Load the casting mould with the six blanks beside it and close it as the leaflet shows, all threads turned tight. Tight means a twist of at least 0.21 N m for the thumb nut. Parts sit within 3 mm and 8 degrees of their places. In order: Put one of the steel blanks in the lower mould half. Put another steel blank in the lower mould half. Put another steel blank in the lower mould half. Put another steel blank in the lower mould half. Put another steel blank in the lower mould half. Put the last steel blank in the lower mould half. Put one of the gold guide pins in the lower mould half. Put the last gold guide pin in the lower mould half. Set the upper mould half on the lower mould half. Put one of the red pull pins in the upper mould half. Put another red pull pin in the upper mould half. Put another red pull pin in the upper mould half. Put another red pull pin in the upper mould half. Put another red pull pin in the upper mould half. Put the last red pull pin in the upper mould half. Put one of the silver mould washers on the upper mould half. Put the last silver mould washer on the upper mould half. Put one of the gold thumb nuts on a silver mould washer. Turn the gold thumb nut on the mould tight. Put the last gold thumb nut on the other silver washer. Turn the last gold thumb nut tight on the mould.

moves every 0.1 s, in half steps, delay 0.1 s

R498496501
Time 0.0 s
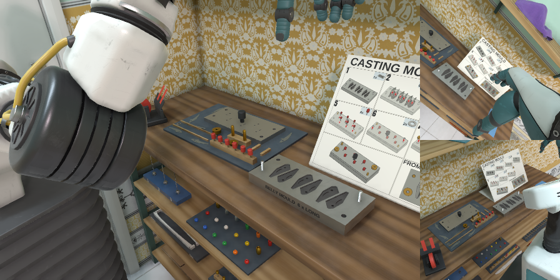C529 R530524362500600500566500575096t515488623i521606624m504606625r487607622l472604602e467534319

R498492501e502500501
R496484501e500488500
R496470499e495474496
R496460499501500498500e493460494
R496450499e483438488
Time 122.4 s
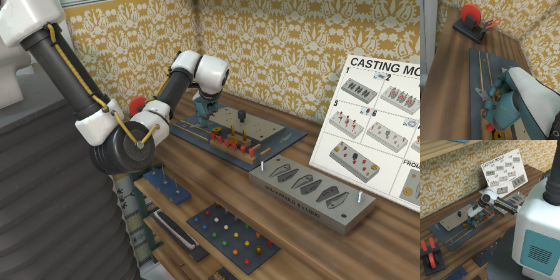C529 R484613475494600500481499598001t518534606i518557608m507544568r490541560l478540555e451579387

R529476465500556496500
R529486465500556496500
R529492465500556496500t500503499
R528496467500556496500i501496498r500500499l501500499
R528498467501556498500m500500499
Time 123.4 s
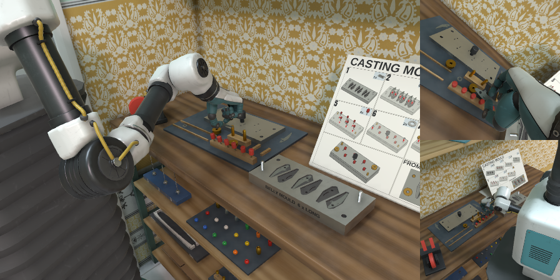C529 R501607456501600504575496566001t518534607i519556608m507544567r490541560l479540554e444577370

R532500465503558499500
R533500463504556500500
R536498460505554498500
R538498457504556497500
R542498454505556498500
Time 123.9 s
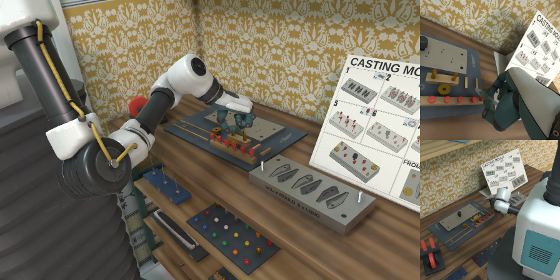C529 R511607446505600506598493519001t518534607i519556608m507544567r490541560l479540554e444577370

R546498449505556498500t500503498i500497499
R555498441504556500500m500500501
R561498433506554501500l500500501
R567496426507548499500r500500501
R569496423505540498500
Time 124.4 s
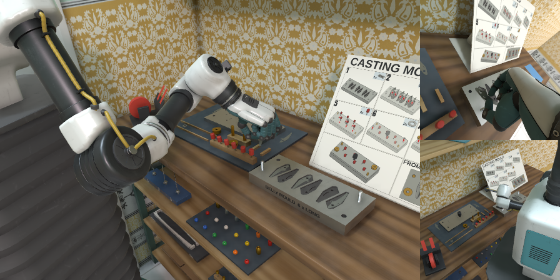C529 R525608430510599508594493468001t518534606i518557609m507544567r490541560l479540554e455571365

R569498423504536500500
R571498422504534500500
R570506426504530500500
R566518428504528500500
R552544441504524500500
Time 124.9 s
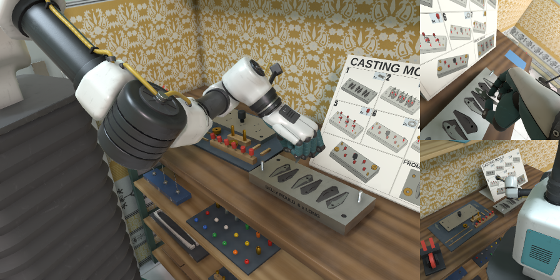C529 R543608411513599509580495440001t518534606i518557609m507544568r490541561l478540555e473549353

R535564462502516501500i501496498
R515562483500508500500r500500499l501500499
R501546498m500500499
R496524503
Rt500502499
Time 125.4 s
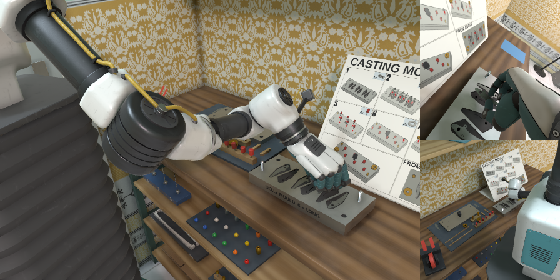C529 R553623399513599509569498428001t518534606i519557609m507544567r490541560l479540554e470557359

R497498501m500500501
Rl500500501
hold
R500506500499502502500
R500514500498506504500
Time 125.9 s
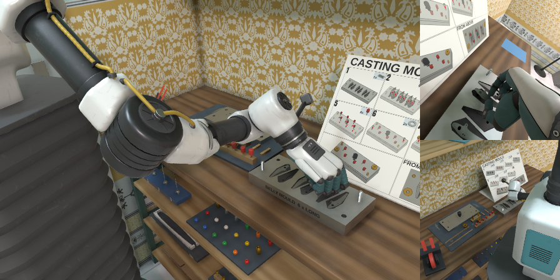C529 R553624399514599509569497428001t518534607i519556609m507544568r490541560l479540555e469558360

R499516502
R497512501
R497504501500500500500
R499500502
hold
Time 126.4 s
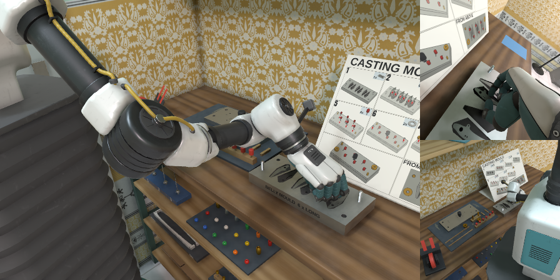C529 R553627399512599508568498426001t518534606i519556609m507544568r490541560l478540555e468561364

hold
Ri500497498
Rt500501500i500499500
Rt500499500i500501500
Rt500496501i500503500
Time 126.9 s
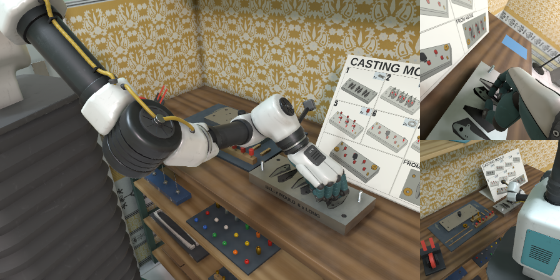C529 R553627399512599509568498426001t518534606i518557609m507544568r490541560l478540555e468562364

Rt500495501i500505500
R497498501
Rt500497500
Rt500497500
hold
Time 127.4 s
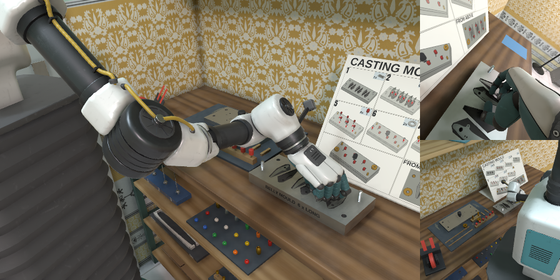C529 R553627399512599509568498426007t518530606i519561608m507544568r490541560l478540555e468561364

hold
hold
R499476502i499501501
R499454502
R499446502t500503500i500502500m500500502r500500502l500500501
R497454501i500501499m500500504r500500503l500499503
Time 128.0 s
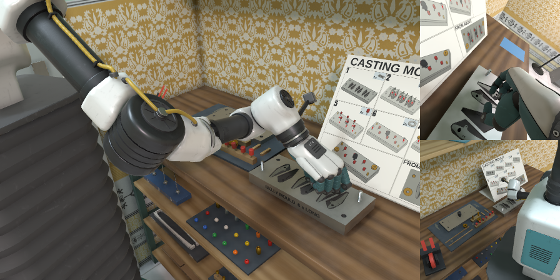C529 R553622399512599509568498426010t518528606i518562609m507544568r490541560l478540555e470558361

R499470502m500500505r500501503
Rr500500502l501499503
Rt500501500m500500502r500500502
hold
Rr500500501l500500501
Rt512504503i499508504m499500506r500500502
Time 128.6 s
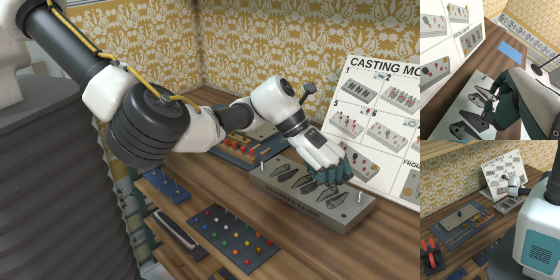C529 R554617399512599508568498426007t518531606i518563608m507543573r490541564l479539559e473553358

Rt534521500i499537510m498510531r500499516l500498505
Rt544539489i505564499m496552551r496524548l497507528
Rt534552475i506561488m498596529r492575548l488542544
Rt507552468i509540480m500592497r492596517l479577522
Rt489537474i506517487r496577482l485574495
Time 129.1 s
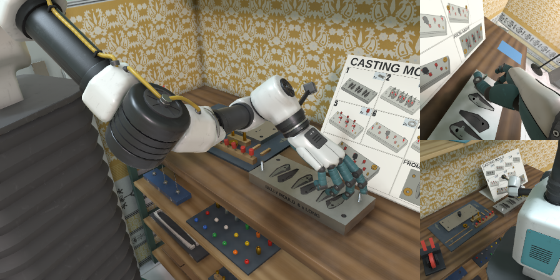C529 R553617399512599509568498426032t569577592i522631607m503617625r484590622l468561602e473553358

Rt491517486i503505495r501526486l495532489
Rt493503500i502497504m500499501r501505495l499508494
Rt495492511i502490509m500451520r502479513l501492505
Rt489485517i502479517m501404499r504426511l507461512
Rt482480516i502475517m501406456r507403473l516427491
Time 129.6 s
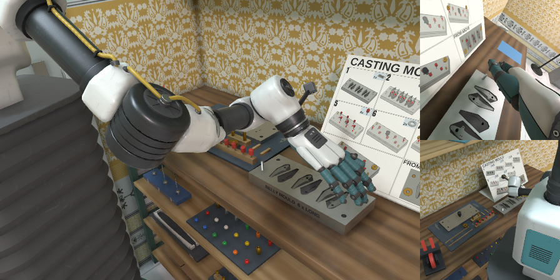C529 R554617399512599508568498426019t556601578i527637604m504634618r483633608l460614593e473553358

Rt480484511i501482511m500447442r506430440l516435461
Rt485492503i500489505r503476447l517468455
Rt494496501l506495474
Rt499497501m500500494l499500490
R496494503m500501495r500500498l499501496
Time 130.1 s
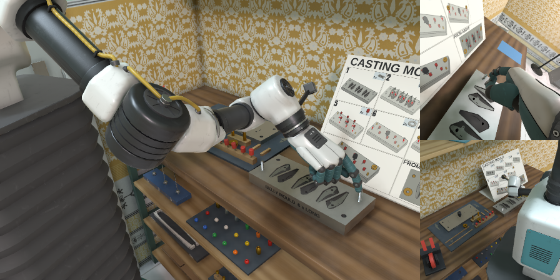C529 R553617399512599508568498426000t533580594i529610621m505539568r490537560l479537558e473553358

R495482511500498500500t500498500l500501497
R492468525499496502500
R482470553497492501500
R473480578496488503500
R470490595495484504500
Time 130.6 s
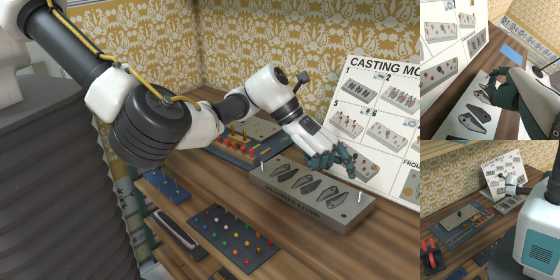C529 R551613407511599508571498429000t533578594i529610621m505540564r490537558l478538555e473554359

R469494601495484502500
R467498600495484502500
R467498600496484503500
R468498598496484503500
R466498597496484503500
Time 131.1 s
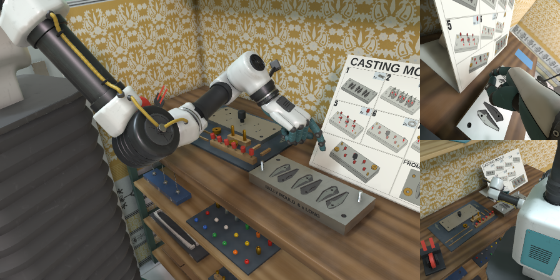C529 R542612433507600505581498441000t533578594i529610621m505540564r490537558l478538555e464572384

R466498597496484503500
R468498598496484503500
R468498598496484503500
R467496595496484503500
R467496595498484504500
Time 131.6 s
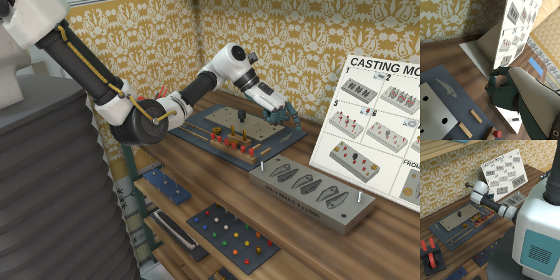C529 R533612460503600502589498454000t533578594i529610621m505540564r490537558l478538555e455577410

R469502592498486504500
R474520577498488504500
R480538557498490504500
R486542531
R493534510
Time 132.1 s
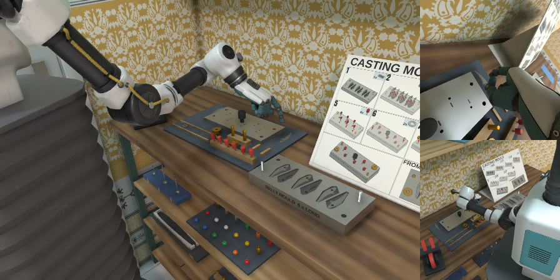C529 R527618480499600499594501465000t533578594i529610621m505540564r490537558l478538555e449573429

R498518499
hold
R496498498
hold
hold
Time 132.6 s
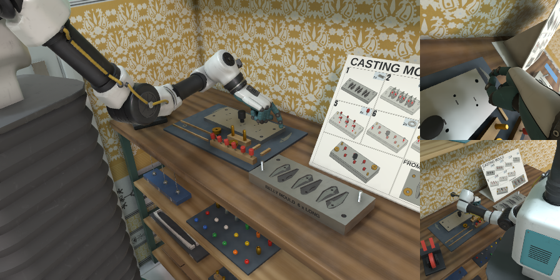C529 R527622481499600500593501465000t533578594i529610621m505540564r490537558l478538555e448573430

hold
R498494499
hold
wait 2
R497514496
R496532495501498498500
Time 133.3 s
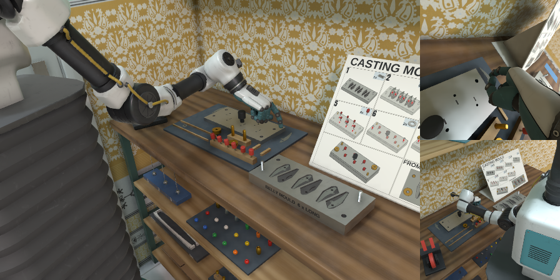C529 R527622481499600500593501465000t533578594i529610621m505540564r490537558l478538555e448573430

R496534495
R496524498
R502512492
R506504488
R509498482
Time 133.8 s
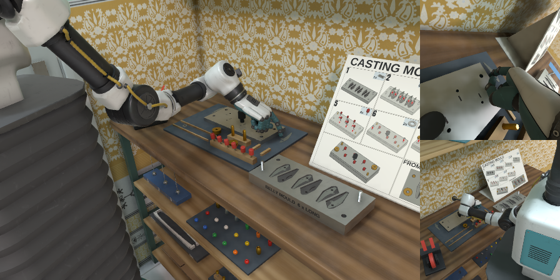C529 R527630480500600500594500465000t533578594i529610621m505540564r490537558l478538555e448574429

R510496480
R510496480
R508496484
R505496491
hold
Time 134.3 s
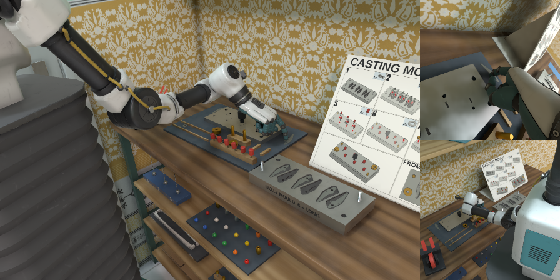C529 R530630475500600500594500465000t533578594i529610621m505540564r490537558l478538555e450574426

hold
Ri500500501
hold
hold
R496480498
R496464498i500499500
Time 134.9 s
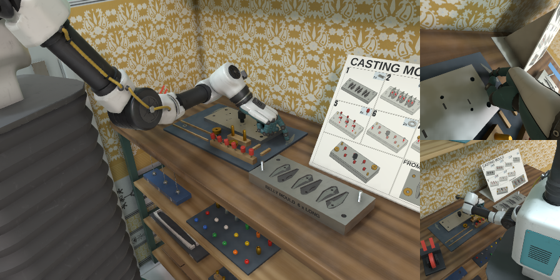C529 R530630475500600500594500465000t533578594i529610622m505540564r490537558l478538555e450574425

R498450499i500500499
R498444499
R498448499
R496462498
R496480500
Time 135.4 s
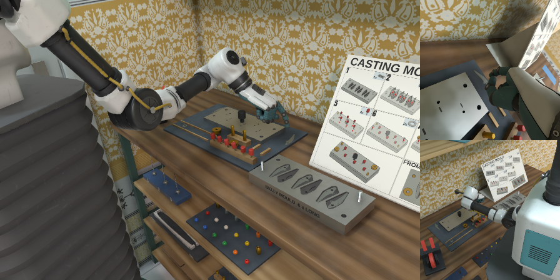C529 R530618475500600500594500465000t533578594i529610621m505540564r490537558l478538555e451574425

R497492501
hold
hold
Rt500499503i499500501
Rt499485515i496499501m500500502r500501501
Rt494456530i491497502m501501505r500501503l500500501
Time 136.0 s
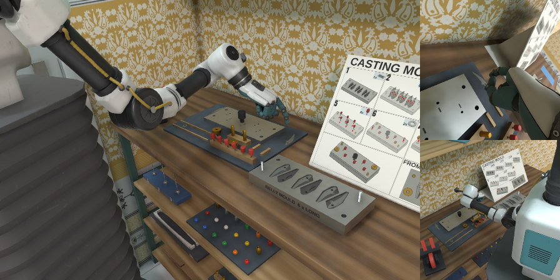C529 R530616475500600500594500465000t533578595i529610621m505540564r490537558l478538555e451574425

Rt487430527i491496502m501502507l500500503
Rt487433514i492497502m501501506r500502505l501501503
Rt488453500i495498501m500502505r500501504l501501504
Rt493475495r500502504
Rm500502502r500500502
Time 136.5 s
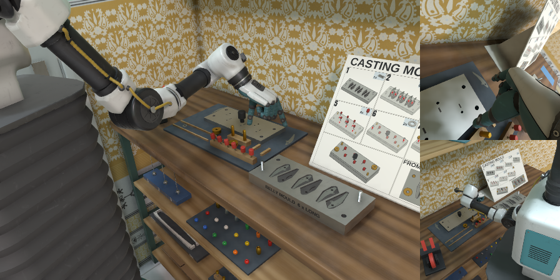C529 R530616475500600500594500465064t517495625i516606624m506542573r490539564l479538559e451574425

Rm500501501r500501501
R505498498501502498500t500514501i500489502
R521500495t500518499
R540504491504504497500t500516495i500486499
R557508489506506496500t500512487i499489492
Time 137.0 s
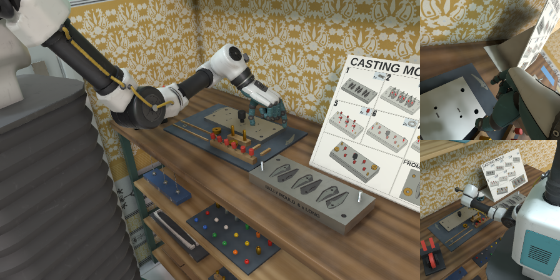C529 R533617474501600501593500464051t515503623i516595626m506544574r490540566l479539560e452574425

R565512488506508496500t501510485i500488485
R562512489506506496500t501512489i501489485
R545516491505504496500t501513494i501490490
R522520493i501490496
R501516498501502498500t501509499i501489499
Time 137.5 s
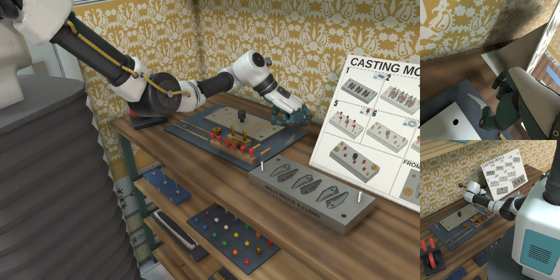C529 R549622472504600506591499459022t517522607i516575608m506544574r490540566l479539560e462568427

R496506500t500497500i500499500l500500499
Rt500499499i500500499m500500497r500500497l500500498
Rt500499500i501496500m501500500r500500501l500501500
Rt500502500i500495500m500500501r500500501l500500501
Rt500504501i500496501
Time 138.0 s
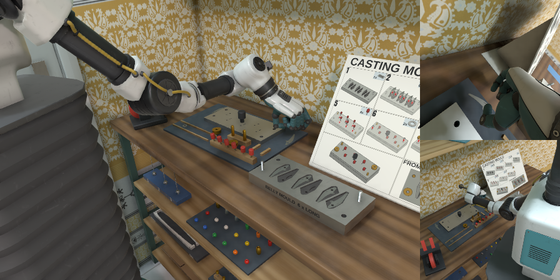C529 R549624472504600506591499458015t517525606i518567607m507544573r490540565l479539559e462567427

Rt500504500i500498500
hold
Rt500499499i500498499
Rt501500500i500499500
Ri500498500l500500499
Rt500502499i500497499m500500497r500500497l501500498
Rt500501500i500501500m500500501r499500500l501500500
Ri500501500m500500501l500500501
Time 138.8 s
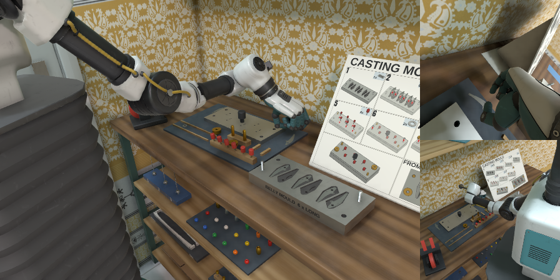C529 R549624472504600506591499459008t518530606i518562607m506544573r490540564l479539558e462567427

Rr500500502
R498500499
R499512502500498500500
R501524503
R501530503
R499530502
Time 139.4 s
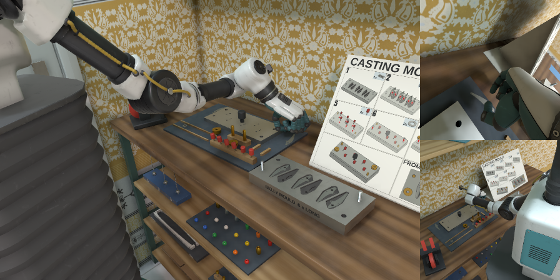C529 R549627472504600506591499459009t518530606i518564607m506543574r490540566l478539560e462566429

R497526501
R498516499
R496504498
hold
hold
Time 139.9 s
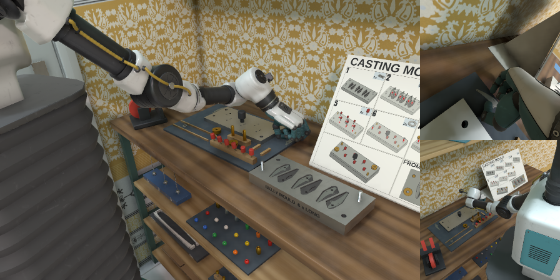C529 R549633473504600506591499459009t518530606i518564607m506543574r490540566l478539560e463565431

R499500497502500501500
Rt499500501
hold
hold
R499502497501500503500
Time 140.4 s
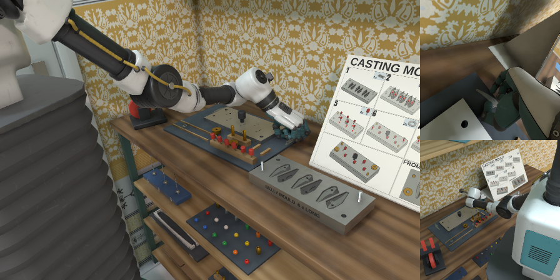C529 R549633473503600507591500459009t518530606i518564607m506543574r490540566l478539560e463565431

R497502496502500505500
R497500496
hold
hold
Rt500505500i500496501
hold
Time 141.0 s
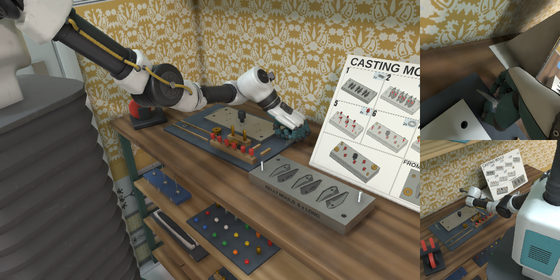C529 R549633473501600508591502459009t517530606i518563607m506543574r490540566l478539560e463564431

Ri500496501
Rt500502500i500495500
hold
Rt500497500i500495500
R493500501t500499499i500499499
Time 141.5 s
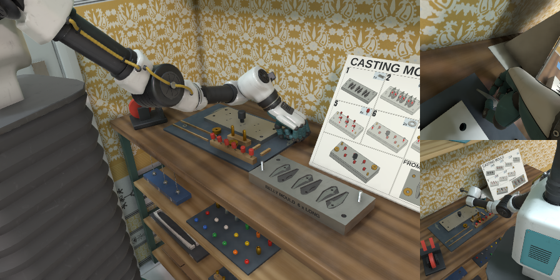C529 R550633472502600508591502459002t517535607i518559608m506543574r490540566l478539560e464564431

Rt501501498i501498498m500500497r500500497l501501498
Rt501503499i501497499l501500497
Rm500500497r500500497l501500497
R496496498i500498500m500500497r500500497l500500497
Rt500502499m500500497r500500497
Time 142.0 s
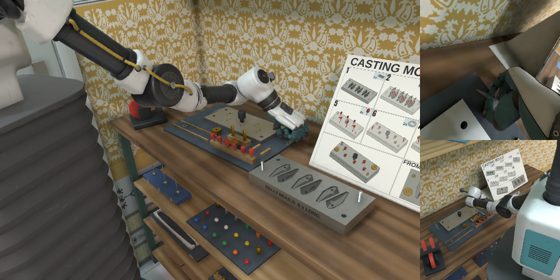C529 R549633472501600508591502459000t518535606i519556606m506543571r490540563l479539557e463564431

Rt500502499i500499500m500500497l500501498
R498492499m500500497r500501498
R496486498t500502500l500501499
R496478498i500499500
R496472498r499501499
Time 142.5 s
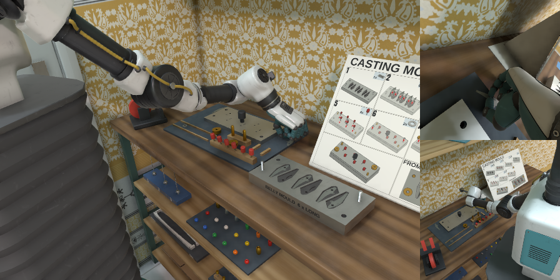C529 R549632472501600508591502459000t518537605i519554606m506544567r490541560l479540554e463565430

R498474499t499503501i500497501m500500508r500499507l500499506
Rt499503501r500499507
Rt500503501i500498501
Rt500501500i500501500
Rt500499500i500502500
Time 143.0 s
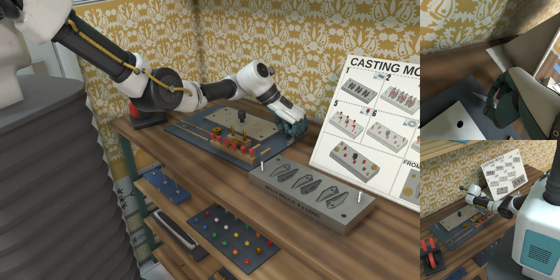C529 R549629472501600508591502459000t517540607i519552608m506543574r490540566l478539560e463566429

Rt500495501i499506500
Rt500491501i498509500
Rt500492500i499509500
Rt500495499
Ri500502500
